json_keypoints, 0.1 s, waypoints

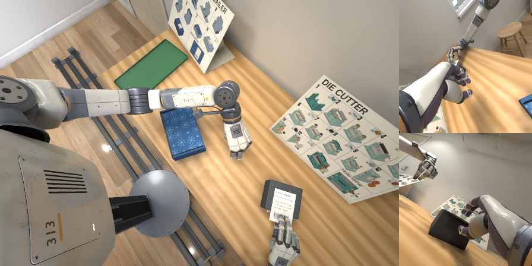R 555 -289 76, 63 68 -38, 26 27 93, 31, tips 15 24 124, 23 70 125, 6 70 125, -10 40 66, -22 39 60. L 511 1 143, -2 -18 -98, 14 97 -18, 15, tips 15 -32 124, 24 -62 125, 6 -62 125, -10 -40 66, -21 -39 60. Base. Camera 382 -94 798, 7 31 -95, 90 -42 -7
{"right": {"points": [479.9, -371.3, 121.2, 548.8, -296.4, 52.6, 561.8, -282.5, 99.7], "thumb": [14.6, 24.1, 124.3], "index": [23.4, 69.5, 124.9], "middle": [6.2, 70.1, 125.3], "ring": [-9.9, 40.0, 66.3], "little": [-21.6, 38.9, 60.0]}, "left": {"points": [512.9, 22.3, 261.5, 513.3, 17.9, 140.2, 508.3, -16.4, 146.6], "thumb": [15.1, -31.7, 124.4], "index": [23.7, -61.9, 125.5], "middle": [6.0, -62.0, 125.2], "ring": [-9.8, -40.3, 66.1], "little": [-21.4, -39.2, 59.7]}, "base": [0.0, 0.0, 0.000]}

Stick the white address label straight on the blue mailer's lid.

{"right": {"points": [479.5, -372.8, 121.1, 548.5, -297.9, 52.8, 561.3, -284.2, 99.2], "thumb": [14.6, 26.4, 124.3], "index": [23.4, 68.1, 124.9], "middle": [6.2, 67.6, 125.3], "ring": [-9.7, 40.1, 66.0], "little": [-21.0, 39.0, 59.9]}, "left": {"points": [511.7, 23.0, 262.4, 512.4, 18.6, 141.2, 507.6, -15.9, 147.6], "thumb": [15.1, -31.7, 124.5], "index": [23.5, -61.7, 125.1], "middle": [6.0, -61.1, 124.6], "little": [-21.5, -39.4, 58.9]}, "base": [0.0, 0.4, 0.000]}
